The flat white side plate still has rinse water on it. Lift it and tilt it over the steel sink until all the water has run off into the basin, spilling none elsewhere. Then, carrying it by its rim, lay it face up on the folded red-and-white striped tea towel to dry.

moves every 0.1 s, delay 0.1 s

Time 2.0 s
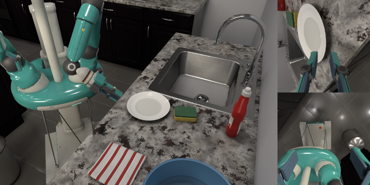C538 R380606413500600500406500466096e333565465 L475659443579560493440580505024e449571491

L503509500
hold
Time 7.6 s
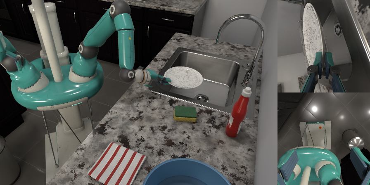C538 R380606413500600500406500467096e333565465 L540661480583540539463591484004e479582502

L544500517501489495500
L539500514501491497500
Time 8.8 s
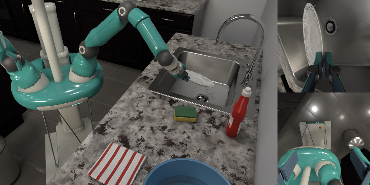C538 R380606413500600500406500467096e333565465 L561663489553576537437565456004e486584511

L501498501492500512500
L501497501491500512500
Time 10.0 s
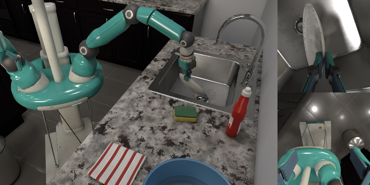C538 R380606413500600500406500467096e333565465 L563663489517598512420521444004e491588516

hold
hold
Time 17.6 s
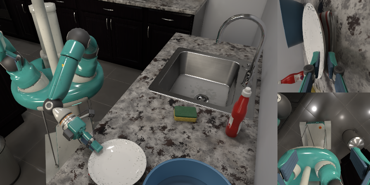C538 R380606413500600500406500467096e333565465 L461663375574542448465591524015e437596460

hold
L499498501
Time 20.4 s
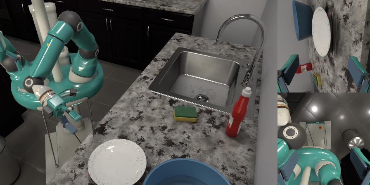C538 R380606413500600500406500467096e333565465 L443647388574542448465591524091e428582471

hold
hold
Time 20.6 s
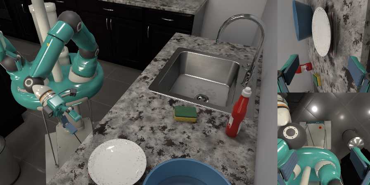C538 R380606413500600500406500467096e333565465 L443647388574542448465591524091e428582471

done
